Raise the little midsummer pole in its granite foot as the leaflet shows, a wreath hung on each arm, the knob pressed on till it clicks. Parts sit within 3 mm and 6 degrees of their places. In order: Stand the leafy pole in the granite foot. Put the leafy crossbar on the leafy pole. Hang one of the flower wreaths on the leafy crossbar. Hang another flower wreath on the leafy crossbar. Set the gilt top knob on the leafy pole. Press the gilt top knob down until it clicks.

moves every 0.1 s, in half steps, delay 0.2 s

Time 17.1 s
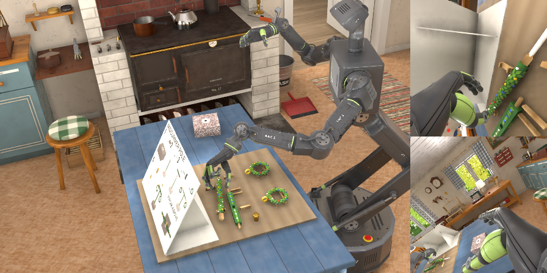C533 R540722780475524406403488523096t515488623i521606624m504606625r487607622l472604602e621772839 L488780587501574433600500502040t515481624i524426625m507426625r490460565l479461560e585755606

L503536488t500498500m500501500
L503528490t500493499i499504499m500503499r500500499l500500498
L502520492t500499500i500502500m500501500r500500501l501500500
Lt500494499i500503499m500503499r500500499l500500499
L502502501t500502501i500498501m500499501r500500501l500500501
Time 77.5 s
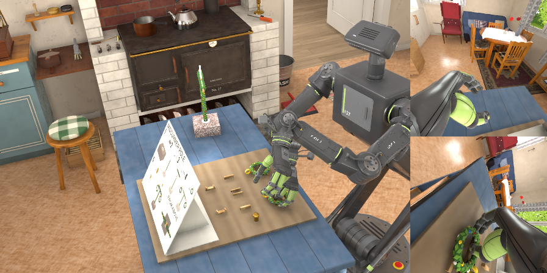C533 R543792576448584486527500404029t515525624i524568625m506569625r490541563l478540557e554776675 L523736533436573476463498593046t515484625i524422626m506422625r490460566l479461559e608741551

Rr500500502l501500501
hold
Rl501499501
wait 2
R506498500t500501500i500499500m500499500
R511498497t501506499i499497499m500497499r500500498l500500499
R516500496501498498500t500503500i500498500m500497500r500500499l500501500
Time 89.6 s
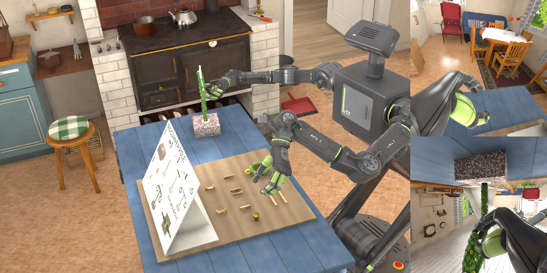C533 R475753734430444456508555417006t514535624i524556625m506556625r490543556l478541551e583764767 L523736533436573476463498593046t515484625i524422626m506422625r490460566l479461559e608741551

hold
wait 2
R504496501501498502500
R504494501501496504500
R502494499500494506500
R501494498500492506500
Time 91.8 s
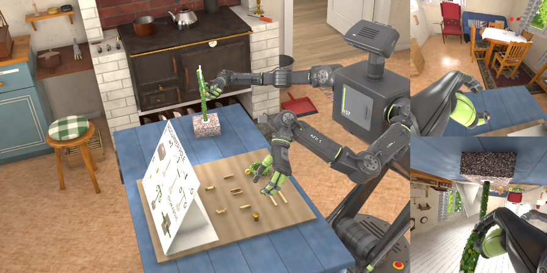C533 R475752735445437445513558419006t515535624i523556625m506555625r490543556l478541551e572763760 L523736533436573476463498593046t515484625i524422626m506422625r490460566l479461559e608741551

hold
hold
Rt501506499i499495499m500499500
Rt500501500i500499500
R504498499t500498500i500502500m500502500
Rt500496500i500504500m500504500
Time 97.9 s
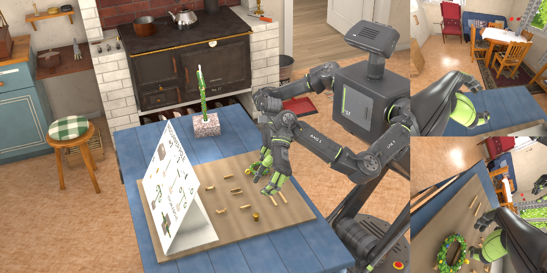C533 R535780620455588486528500404036t515521624i524572626m507573625r490540566l478539559e545765717 L523736533436573476463498593046t515484625i524422626m506422625r490460566l479461559e608741551

R496536501t501504499i500498499m500498499r500500499l501500499
R496534499t500502500i500499500m500498500r500501500l501500500
R496528499t500502500i500497500m500499500
R498518499t500505499i500496500m500497500r500501498l500500498
R500508500t500500501i500501500m500499500r500499500l500500501
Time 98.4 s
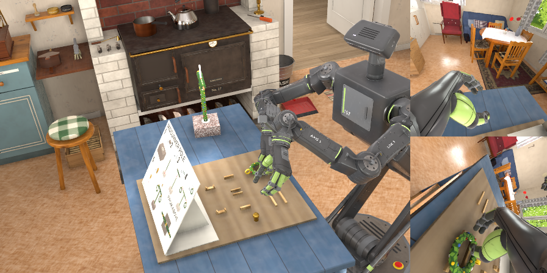C533 R533790620455589488527500404027t515526624i524568625m507569625r490540565l479539559e547769719 L523736533436573476463498593046t515484625i524422626m506422625r490460566l479461559e608741551

Rt500499500i500502500r500499501l500500501
hold
R502498501t500499500
hold
hold
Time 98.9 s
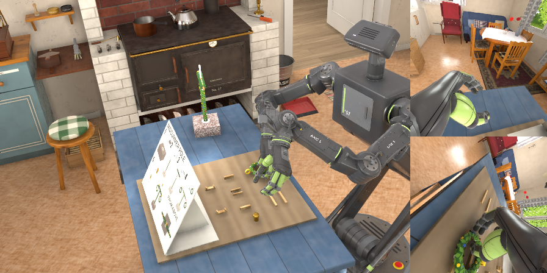C533 R532793619455589488527500404026t515526624i524567625m506567625r490540566l479539560e547770719 L523736533436573476463498593046t515484625i524422626m506422625r490460566l479461559e608741551

hold
R499500502
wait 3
Rt500505500i500495500m500496500
hold
Rt500505500i500495500m500496500
Rt500504500i500495500m500496500
Rt500504500i500495500m500496500
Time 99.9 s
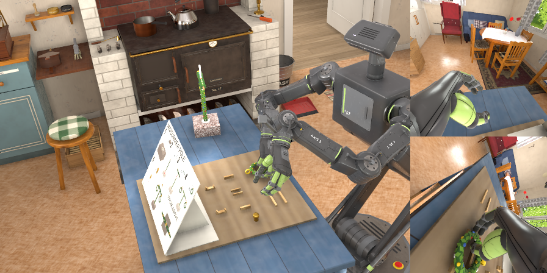C533 R532793620455589488527500404020t515530624i524564625m506564625r490540566l479539560e548770719 L523736533436573476463498593046t515484625i524422626m506422625r490460566l479461559e608741551

Rt500504500i500494500m500496500
Rt500504500i500494500m500496500
Rt500502500i500494500m500496500
Ri500498499m499500500
Rt501507498i499497498m500499499r500501499l500500499
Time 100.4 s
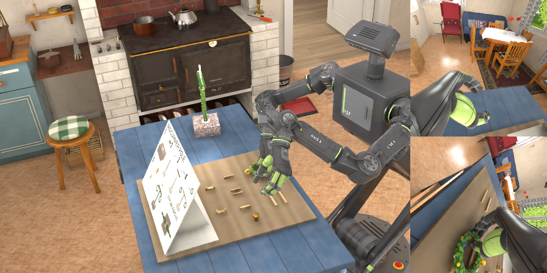C533 R532792620455589488527500404009t515534625i524558626m507559625r490540566l479539560e547770719 L523736533436573476463498593046t515484625i524422626m506422625r490460566l479461559e608741551

Rt501512496i499496498m500497498r500500497l501500497
Ri499495498m500496498
R502494501i499494498m500495498r500500497l501501497
R502484501r500500497l501500497
R502470501t501506498i499496499m500496499r500500497
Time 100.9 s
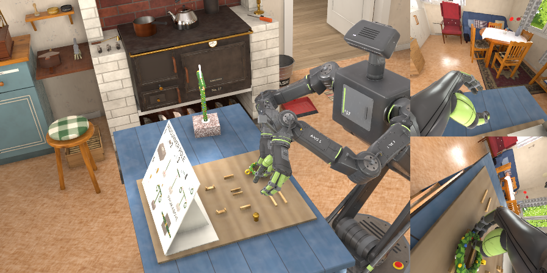C533 R532793620455589488527500404007t515536624i524557626m506559625r490540564l479539557e547770719 L523736533436573476463498593046t515484625i524422626m506422625r490460566l479461559e608741551

R502458501r500500497l500500498
R502454501r500501497l500500498
R504458499t500507498m499497499l500501498
R504470499
R502484501
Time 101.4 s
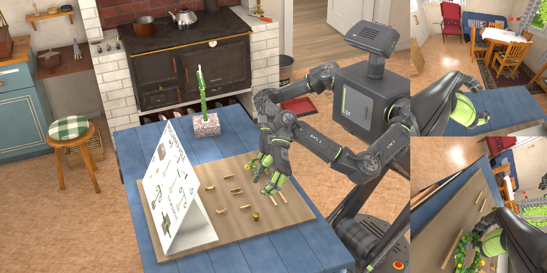C533 R532785620455589488527500404007t515535624i523557626m507558625r490540559l479540554e546766718 L523736533436573476463498593046t515484625i524422626m506422625r490460566l479461559e608741551

Ri500496499r499501499l500501499
hold
hold
R494494509498502508500
R485488517496502515500
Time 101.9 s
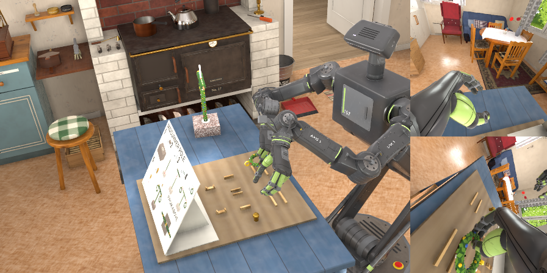C533 R532781620455589488527500404007t515535624i524557626m506558625r490541558l479541552e545765717 L523736533436573476463498593046t515484625i524422626m506422625r490460566l479461559e608741551

R476480527496502524500
R468476535494502530500
R463474538493502533500
R463474540493504535500
R460474541495504536500
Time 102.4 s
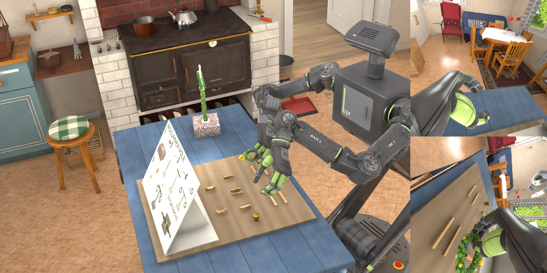C533 R526778625441580486525501403007t515535624i524556626m506558625r490541557l478541552e546764724 L523736533436573476463498593046t515484625i524422626m506422625r490460566l479461559e608741551

R460474541495502536500
R460474541492502537500
R460474541492504537500
R458474541493504535500
R459474539493504535500
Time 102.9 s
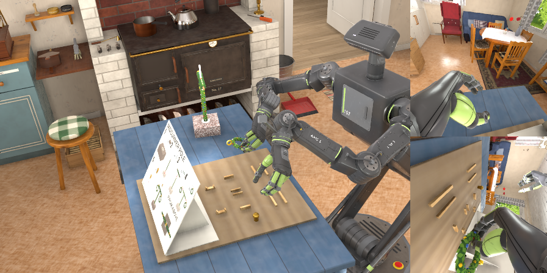C533 R514770636418555483522503403007t515535624i524556626m506558625r490541557l478541552e551761738 L523736533436573476463498593046t515484625i524422626m506422625r490460566l479461559e608741551

R459476539492504537500
R458476541494504538500m500496498r500501500
R460476541495504536500
R462474542493502535500
R466474543492502537500
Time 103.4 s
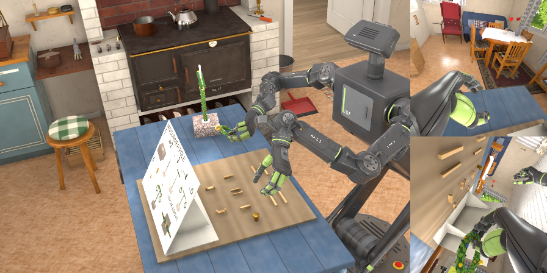C533 R502763647404524484518503402007t515535624i524556626m506558625r490542557l478541552e559760750 L523736533436573476463498593046t515484625i524422626m506422625r490460566l479461559e608741551

R474476545492504537500t501508498
R481476549492504537500t501509497i499496498m500496498r500501499
R487476550492504537500t501510497i498495498m500495498
R494476552495504536500
R498476555495506536500r500500499l500501499
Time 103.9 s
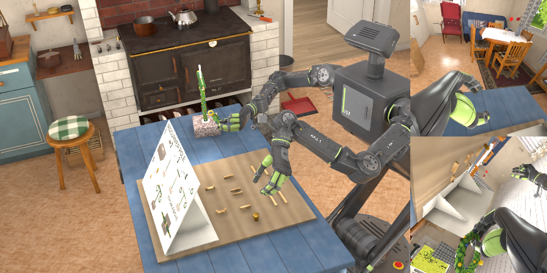C533 R493755658402490485515501401006t515536624i524556626m506558625r490542557l478541552e569765757 L523736533436573476463498593046t515484625i524422626m506422625r490460566l479461559e608741551

R497474559492506537500
R490476560492504537500
R471480554494504531500
R453484545496504524500t500508498i500496499m500496498
R449488528498502514500t500507498
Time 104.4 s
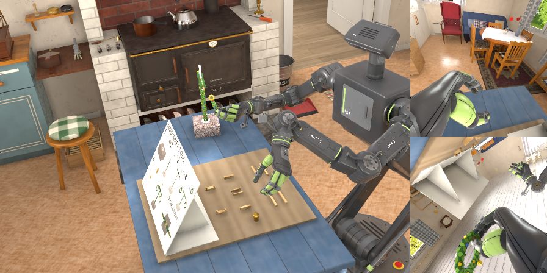C533 R491747674410457489512499401006t515536624i523556625m506558625r490543556l478542551e586787751 L523736533436573476463498593046t515484625i524422626m506422625r490460566l479461559e608741551

R460494512498502506500t500506498l500499501
R481496503i499497499r500500501
R496496499t500507498
hold
hold
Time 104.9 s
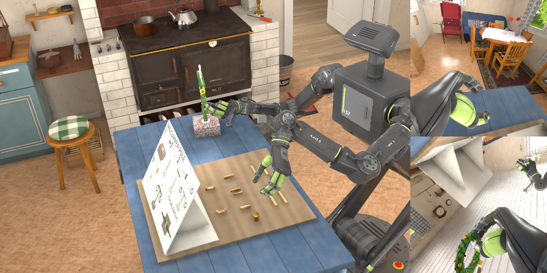C533 R480745681416447493510498400007t515535624i524556626m506558625r490543556l478541551e583794740 L523736533436573476463498593046t515484625i524422626m506422625r490460566l479461559e608741551

hold
hold
hold
R505496497
hold
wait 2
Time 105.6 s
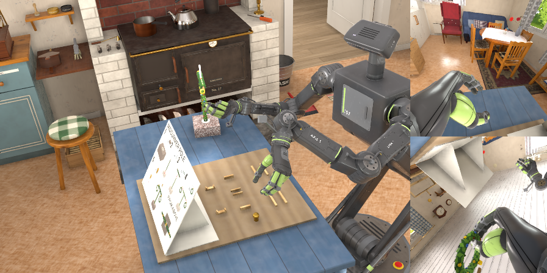C533 R480745681415447493510498400007t515535624i524556626m506558625r490543557l478541552e583794740 L523736533436573476463498593046t515484625i524422626m506422625r490460566l479461559e608741551

R504496501502500501500
R507496504503500503500
R509494506503502503500
R509494506503502503500
R508494508503502503500
R506496510
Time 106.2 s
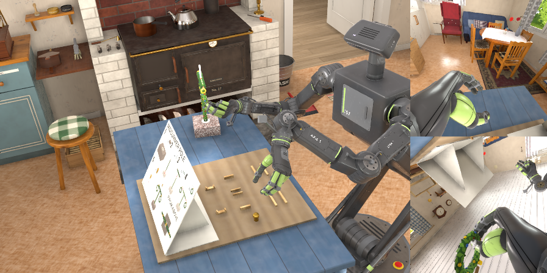C533 R481745682416446492509500400007t515535624i524556626m506558625r490543557l478541552e584794741 L523736533436573476463498593046t515484625i524422626m506422625r490460566l479461559e608741551

R502498509
R500498508
R501498511
R501498511
R502498509
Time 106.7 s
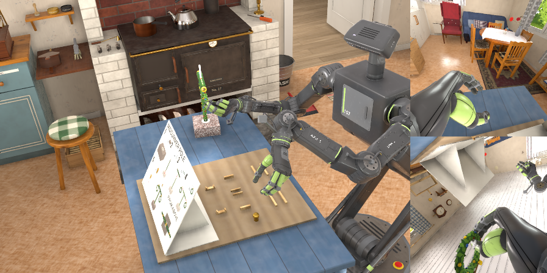C533 R481744684417446492508502400007t515535624i524556626m506558625r490543557l478541552e585793742 L523736533436573476463498593046t515484625i524422626m506422625r490460566l479461559e608741551

R502498509
R502500507
R503502503
R502506501
R502508499
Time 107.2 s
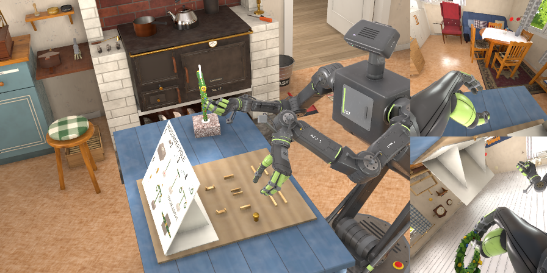C533 R481745687417446492508502400007t515535624i524556626m506558625r490543557l478541552e585793743 L523736533436573476463498593046t515484625i524422626m506422625r490460566l479461559e608741551

R502506499
R502506499
R502506499
hold
hold
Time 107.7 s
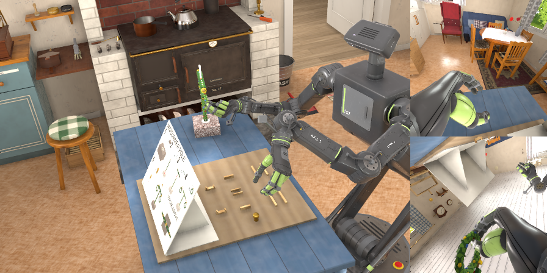C533 R481748687417445492508502400007t515535624i524556626m506558625r490543557l478541552e586795741 L523736533436573476463498593046t515484625i524422626m506422625r490460566l479461559e608741551

hold
Rt500503499i500499499m500498499
Rt500501500i500499500m500499500
Rt500498500i500502500m500502500
Rt500496500i500504500m500504500
Rt500492500i500511500m500509500r500500502l500500501
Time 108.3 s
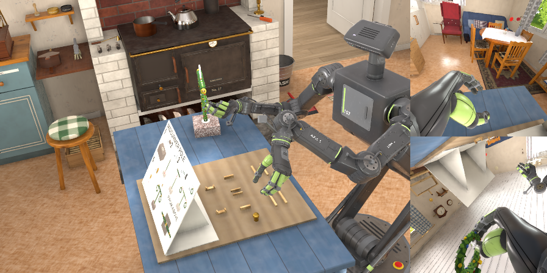C533 R481748687417445492508502400008t515535624i524556625m506558625r490543557l478541552e586795741 L523736533436573476463498593046t515484625i524422626m506422625r490460566l479461559e608741551

Rr500498503l501498503
Rt500496500i500506500m500504500r500497504l501498504
Rr500499503l500499502
Rr500500502l500500502
Rr500500502
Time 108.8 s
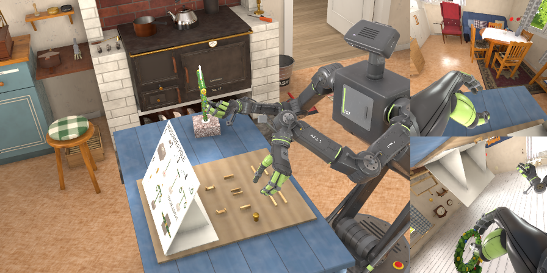C533 R481748687417445492508502400025t515527624i524567626m506567625r490541560l478539555e586795741 L523736533436573476463498593046t515484625i524422626m506422625r490460566l479461559e608741551

Rr500500502l501500502
Rr500500502
Rr500500502l500500502
Rr500500502l500500502
Rr500500502
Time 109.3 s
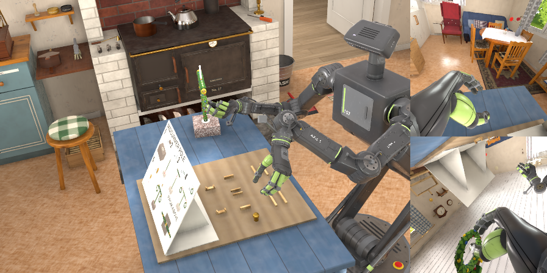C533 R481748687417445492508502400025t515527624i524567625m506567625r490540564l479539557e586795741 L523736533436573476463498593046t515484625i524422626m506422625r490460566l479461559e608741551

hold
R508496500t500493500i500507500m500507500
R522498502t500491500i500509500m500509500
R539500500m500508500
R559498487499498496500
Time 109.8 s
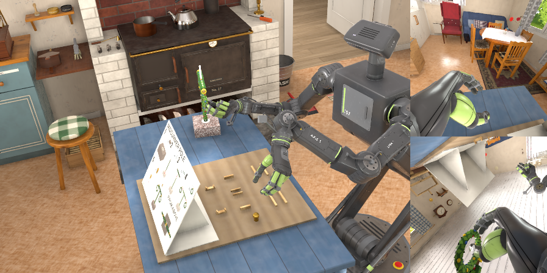C533 R482748687417445492508502400032t515523624i524571626m506570625r490540566l478539559e587795741 L523736533436573476463498593046t515484625i524422626m506422625r490460566l479461559e608741551

R567492466496498491500t500497500i500503500m500503500
R557486434494496482500i500502500
R536480410494494476500
R523478398495492474500
R517478397493490473500
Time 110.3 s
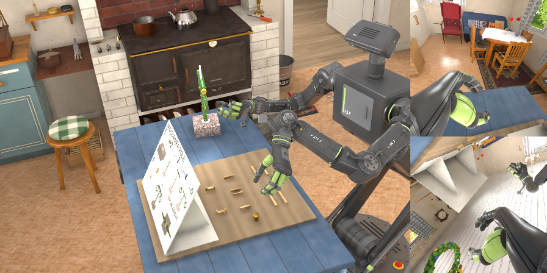C533 R495747677412454491511498401046t515516624i524577625m507578625r490540566l478539559e593793748 L523736533436573476463498593046t515484625i524422626m506422625r490460566l479461559e608741551

R515478396493490471500
R515480396495492472500
R515486396497490472500
R511494395499488471500
R505506396506488470500
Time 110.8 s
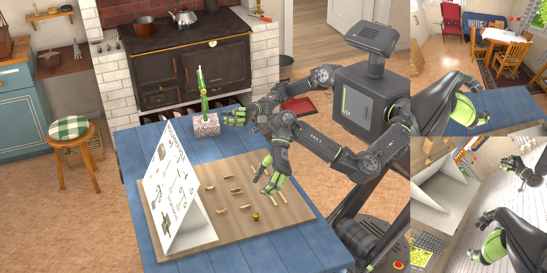C533 R499744649403478487515489402047t515516624i524578625m507578625r490540566l478539559e569776749 L523736533436573476463498593046t515484625i524422626m506422625r490460566l479461559e608741551

R502516397510488472500
R500524399512486472500
R499530401514484471500
R499534402514484471500
R505534402514484471500
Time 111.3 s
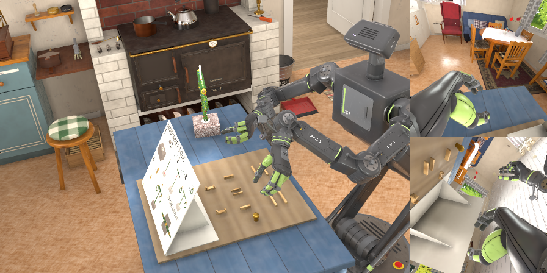C533 R499750623403506477522490403047t515516624i524578625m507578625r490540566l478539559e552771729 L523736533436573476463498593046t515484625i524422626m506422625r490460566l479461559e608741551

R515532403514484471500
R527530406515484473500
R536530410515484473500
R544530412515482473500
R549530416515482473500
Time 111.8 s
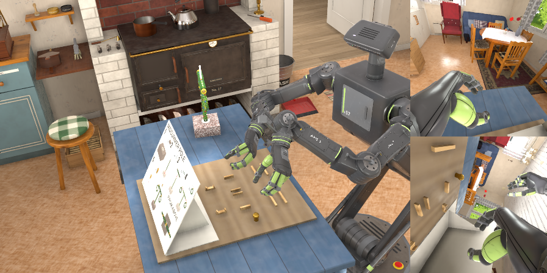C533 R502762597412534468533497406047t515516624i524578625m507578625r490540566l478539559e543764709 L523736533436573476463498593046t515484625i524422626m506422625r490460566l479461559e608741551

R549532416515484473500
R549532416515484473500
R547530417515484473500
R543528424513486474500
R540526434512486478500
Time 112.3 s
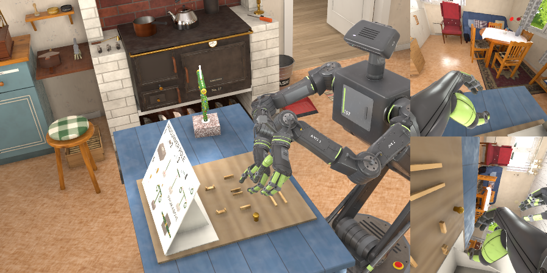C533 R515772574429560463547500412047t515516624i524578625m507578625r490540566l478539559e541757687 L523736533436573476463498593046t515484625i524422626m506422625r490460566l479461559e608741551

R532520450508490484500
R521512468505494489500
R510504486503496495500
hold
hold
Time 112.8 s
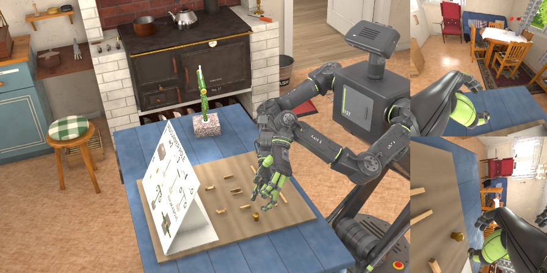C533 R523779559443574463555500416047t515516624i524578625m507578625r490540566l478539559e546754669 L523737533436573476463498593046t515484625i524422626m506422625r490460566l479461559e608741551

hold
hold
R501498504
R500498506
hold
hold
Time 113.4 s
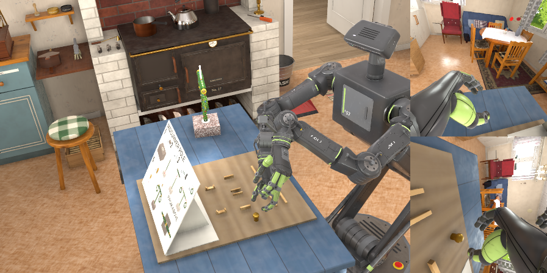C533 R523778559444574463555500417047t515516624i524578625m507578625r490540566l478539559e546753669 L523736533436573476463498593046t515484625i524422626m506422625r490460566l479461559e608741551

R499500502t500502500i500499500m500499500
R498508501t500505500i500495500m500495500
R496520501501502498500
R494530500t500501500i500499500m500499500
R494534500499500498500t500506499i500498499m500498499r500500499l501500499
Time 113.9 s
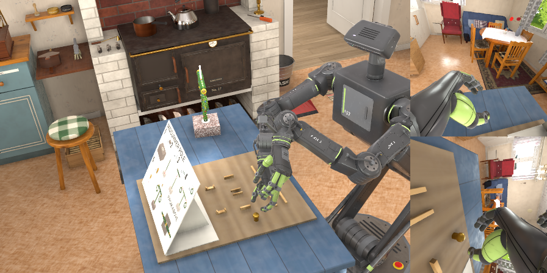C533 R523780559444574463555500416041t515519624i524575625m506575625r490540566l478539559e546754669 L523736533436573476463498593046t515484625i524422626m506422625r490460566l479461559e608741551

R492534500t500499500i500499500m499500500r500499500l501500500
R492530498t500503500i500497500m500498500r500500499
R494522498t501506499i499496500m500496500r500500497l500500498
R498516499t500499500i500501500m500499500r500500501l500500501
R499508502t500498500i500502500r500500501
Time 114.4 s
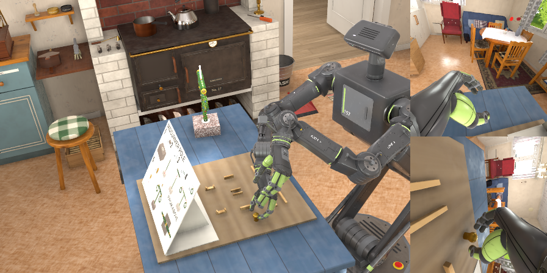C533 R520789559445575463554499416035t515522624i524571625m506573625r490540565l479539559e548758668 L523736533436573476463498593046t515484625i524422626m506422625r490460566l479461559e608741551

Rr500500502
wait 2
Rt500504500i500496500m500496500
hold
Rt500504500i500495500m500496500
Rt500503500i500496500m500496500
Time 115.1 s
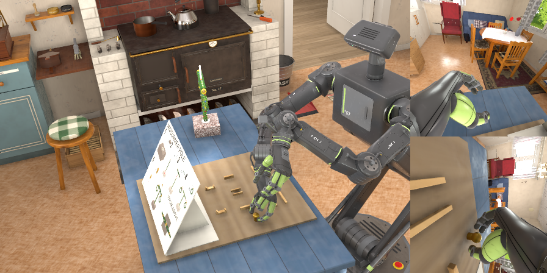C533 R520791558445575463554499416034t515523624i524572625m506571625r490540566l479539560e548759668 L523736533436573476463498593046t515484625i524422626m506422625r490460566l479461559e608741551

Rt500503500i500496500m500496500
Rt500503500i500495500m500496500
Rt500503500i500495500m500496500
Rt500503500i500495500m500496500
Rt500499500i500495500m500496500
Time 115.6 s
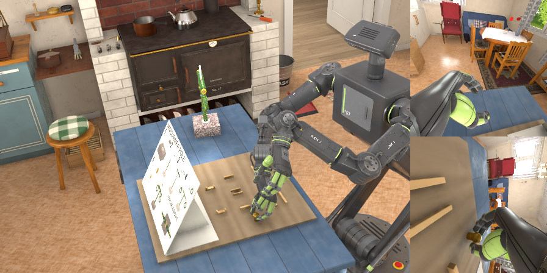C533 R520791558445575463554499416021t515528624i524564625m506564625r490540566l479539560e548759668 L523736533436573476463498593046t515484625i524422626m506422625r490460566l479461559e608741551

Rt500501500i500499500m501500500
Rt500507498i499498499m500499499r500500499l500500499
Rt501512497i499497498m500498498r500500497l500500497
R501496502m500497498l501500497
R501486502i499495499m500495499r500500497
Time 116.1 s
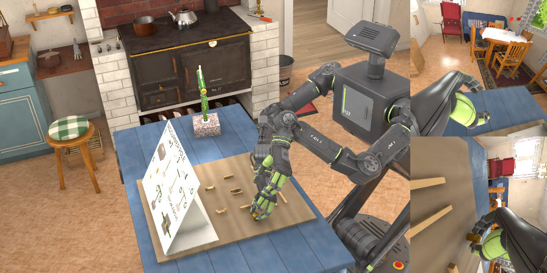C533 R520791558445575463554499416018t515528624i524561626m506562625r490540566l479539560e548759668 L523736533436573476463498593046t515484625i524422626m506422625r490460566l479461559e608741551

R501474502r500500497l501501498
R501462502r500500497l500500498
R501458502r500500497l500500498
R502458501r500500497l500500498
R501464502
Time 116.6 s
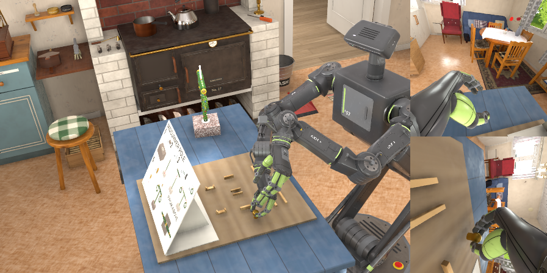C533 R520787558445575463554499416016t515530624i523561626m506562625r490540561l479540555e548757668 L523736533436573476463498593046t515484625i524422626m506422625r490460566l479461559e608741551

R503478503r500501498l500501498
hold
hold
Rr499501499l500501499
R501496504500502500500
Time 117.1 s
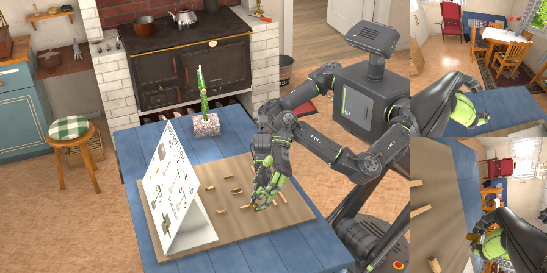C533 R520780558445575463555499416016t515530624i523561626m506562625r490541558l479541552e547754667 L523736533436573476463498593046t515484625i524422626m506422625r490460566l479461559e608741551

R496488522500504500500
R491478543500508500500m499495498r500501499l500500499
R483466564500510500500
R481458580501512498500
R478452591501516498500
R477452595500516500500
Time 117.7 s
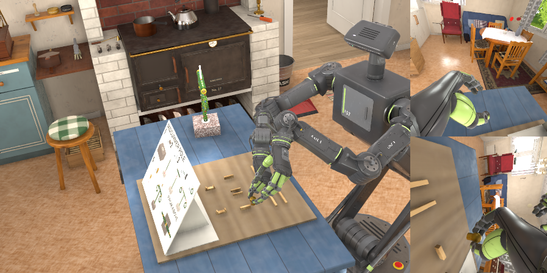C533 R518776566443575466550499413016t515530624i523561626m506561625r490542556l478541551e544753674 L523737533436573476463498593046t515484625i524422626m506422625r490460566l479461559e608741551

R475450595500516500500
R475450595501516498500
R477450595501516498500e489476572
R477450595500518500500e493472575
R475448595500518500500
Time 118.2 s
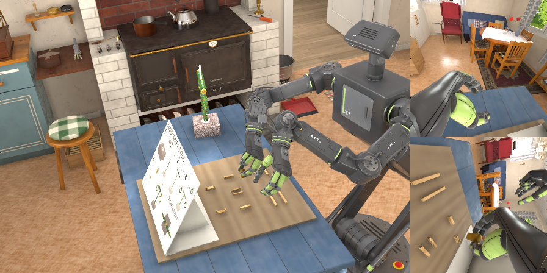C533 R511763591439575474537499407016t515530624i523561626m505561625r490542556l478541551e538750695 L523736533436573476463498593046t515484625i524422626m506422625r490460566l479461559e608741551

R475450595501516498500
R477450595501516498500
R477450595500516500500
R477450595500516500500
R475450593501516498500
